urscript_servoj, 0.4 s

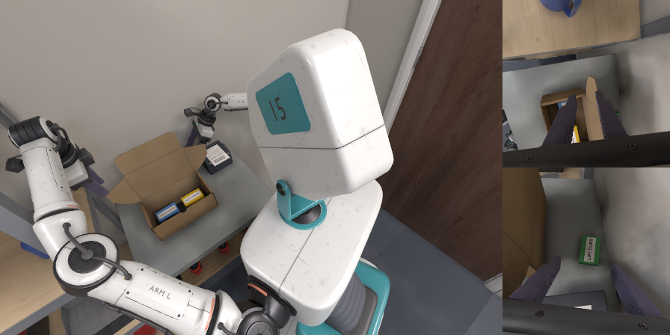R joints 104 34 -102 67 -58 57 -32, 658 -122 99, 32 53 -79, 85 -52 0, 89. L joints 125 20 -108 43 -65 94 -86, 628 213 266, 26 -9 -96, 91 -31 28, 34. Torso joints 211. Base. Camera -46 258 762, 47 -50 -73, -80 -58 -12
servoj([1.8159, 0.5994, -1.7883, 1.1773, -1.0182, 0.9914, -0.5651]) # right
rq_move(78) # right
servoj([2.1797, 0.3445, -1.8776, 0.7509, -1.1325, 1.6492, -1.5071]) # left
rq_move(188) # left
set_torso([0.211])
set_base([0.000, 0.000, 0.0000])

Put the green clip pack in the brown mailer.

servoj([1.7365, 0.5137, -1.7886, 1.0991, -1.0346, 0.9317, -0.5813]) # right
set_base([0.000, 0.000, -0.0001])
